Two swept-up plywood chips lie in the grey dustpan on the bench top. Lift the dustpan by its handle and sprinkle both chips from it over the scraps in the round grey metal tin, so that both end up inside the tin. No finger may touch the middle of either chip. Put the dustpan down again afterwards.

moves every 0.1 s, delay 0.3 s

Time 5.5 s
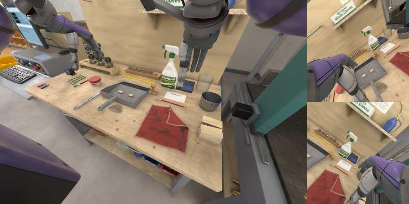C542 R523535322500600500543500590096t515488623i521606624m504606625r487607622e580499265 L441534348500600500456500410096t515512623i521394624m504394625r487393622e386531287

hold
R500496500 L500496500
R500488499501500500500e499491498 L500488499501500500500e500490499
R499478498e498481496 L499479498e499480497
R499471499501500499500e496474494 L499471498501500499500e497469494
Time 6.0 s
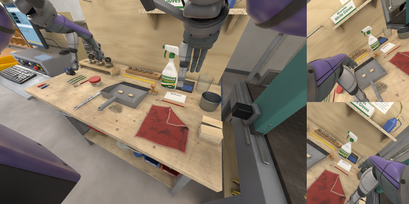C542 R523535322500600500543500590096t515488623i521606624m504606625r487607622e580499265 L441534348500600500456500410096t515512623i521394624m504394625r487393622e386531287

R500472499e495474494 L500472499e496465492
R500476500e497477493 L500476500e496466492
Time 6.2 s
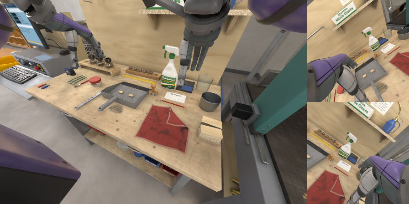C543 R524534322500600501543499590096t515488623i521606624m504606625r487607622e580500265 L441533349500600501456501410096t515512623i521394624m504394625r487393622e386531287

R500482500e498480493 L500481501e496470492
R500485501e497482493 L500485501e496467490
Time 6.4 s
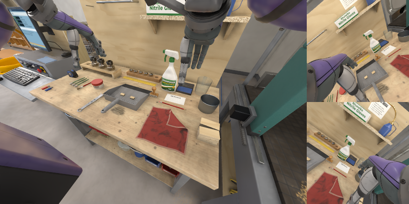C542 R524533324501600501543499590096t515488623i521606624m504606625r487607622e580499266 L442532350501600501456501410096t515512623i521394624m504394625r487393622e387531288

R501491502499500501500e498483493 L501490501499500501500e494464488
R501500502e499493496 L501498502e496476490
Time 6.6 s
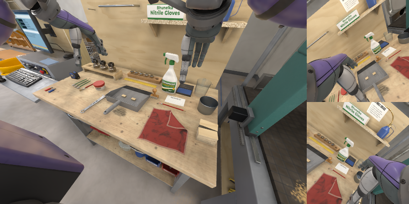C542 R525533326501600501543499590096t515488623i521606624m504606625r487607622e580499267 L443532352501600501456501410096t515512623i521394624m504394625r487393622e387528288

L501506502
R501504501
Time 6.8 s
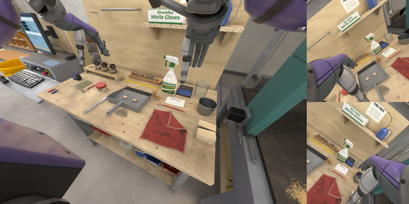C542 R527535329501600501543499590096t515488623i521606624m504606625r487607622e580500268 L444534355501600501456501410096t515512623i521394624m504394625r487393622e387526289

hold
hold
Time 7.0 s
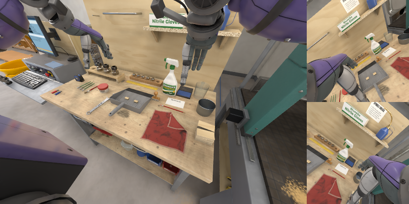C542 R528539331500600500543500590096t515488623i521606624m504606625r487607622e581501269 L446538357500600500456500410096t515512623i521394624m504394625r487393622e387522289

Lt501500500i500499500
Lt520488503i501493497m500496500r500499500
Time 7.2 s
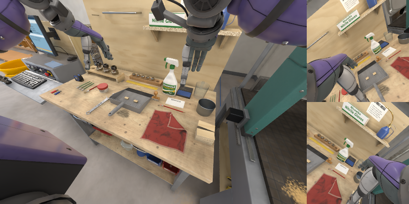C542 R528539331500600500543500590096t515488623i521606624m504606625r487607622e581501268 L445538357500600500456500410096t515512623i521394624m504394625r487393622e387523288

Lt550458495i502483492m500486497r499491497
Lt558429477i504469479m500466488r498484494
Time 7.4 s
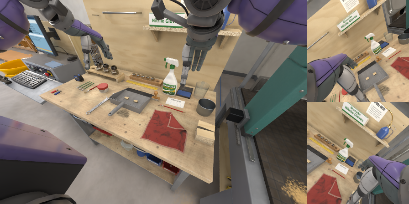C542 R528539331500600500543500590096t515488623i521606624m504606625r487607622e581501269 L445538357500600500456500410096t515512623i521394624m504394625r487393622e387523288

Lt533413458i504471478m500466485r496471483
Lt493424456m500473483
